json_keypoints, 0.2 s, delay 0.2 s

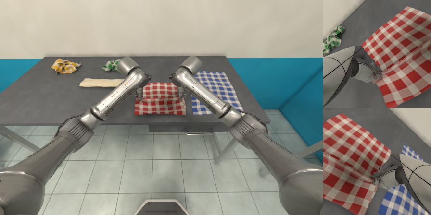R 694 -111 856, -27 0 -96, 96 0 -27, 0, tips 19 51 133, 28 57 137, 6 61 134, -11 52 132. L 687 127 855, -27 0 -96, -96 0 27, 0, tips 18 -47 135, 23 -58 137, 6 -54 136, -11 -51 132. Base. Head 0 48. Camera 136 0 1386, 67 0 -75, 0 -100 0
{"right": {"points": [726.4, -111.2, 971.1, 684.5, -111.1, 858.2, 703.8, -111.0, 852.8], "thumb": [18.7, 51.4, 133.4], "index": [28.1, 57.1, 136.6], "middle": [6.0, 60.7, 133.7], "ring": [-11.3, 52.3, 131.7]}, "left": {"points": [719.8, 126.6, 970.3, 677.8, 126.8, 857.5, 697.1, 126.8, 852.1], "thumb": [17.9, -47.0, 134.7], "index": [22.8, -57.7, 136.6], "middle": [6.3, -54.4, 135.9], "ring": [-11.1, -51.4, 131.6]}, "base": [0.0, 0.0, 0.000], "head": [0.001, 0.838]}

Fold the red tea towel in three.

{"right": {"points": [755.6, -111.4, 937.6, 701.9, -111.0, 829.8, 720.5, -110.9, 822.4], "thumb": [20.5, 68.9, 125.0], "index": [21.3, 39.1, 129.3], "middle": [6.0, 58.9, 132.9]}, "left": {"points": [748.6, 127.9, 937.4, 695.3, 128.0, 829.5, 713.9, 127.9, 822.2], "thumb": [20.9, -69.9, 124.6], "index": [21.0, -39.4, 129.7], "middle": [5.8, -46.7, 131.9], "ring": [-11.1, -52.1, 131.5]}, "base": [-0.1, 0.0, 0.000], "head": [-0.001, 0.837]}
